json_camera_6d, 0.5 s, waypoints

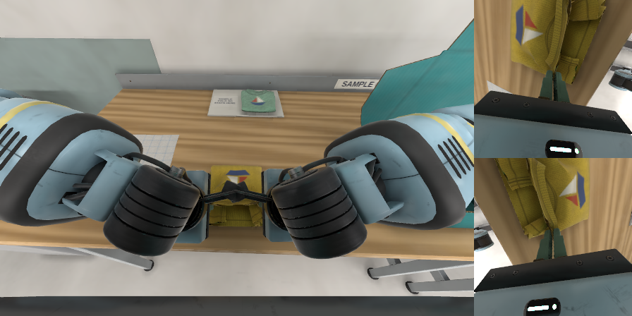R 62 98 374, -9 22 97, 0 -98 22, 5. L -66 105 374, 9 26 96, 0 97 -26, 5. Base. Head 0 50. Camera 401, 0 -64 -77
{"right": {"position": [0.062, 0.098, 0.374], "rotation": [-0.996, -0.024, -0.088, 0.004, -0.976, 0.220], "gripper": 0.005}, "left": {"position": [-0.066, 0.105, 0.374], "rotation": [0.996, -0.026, -0.088, 0.002, 0.966, -0.257], "gripper": 0.005}, "base": [0.000, 0.000, 0.000], "head": [0.000, 0.871]}

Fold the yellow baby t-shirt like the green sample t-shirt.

{"right": {"position": [0.062, 0.092, 0.379], "rotation": [-0.996, -0.023, -0.087, 0.004, -0.976, 0.220], "gripper": 0.007}, "left": {"position": [-0.066, 0.098, 0.380], "rotation": [0.996, -0.026, -0.087, 0.003, 0.966, -0.257], "gripper": 0.006}, "base": [-0.007, 0.000, 0.000], "head": [0.000, 0.871]}
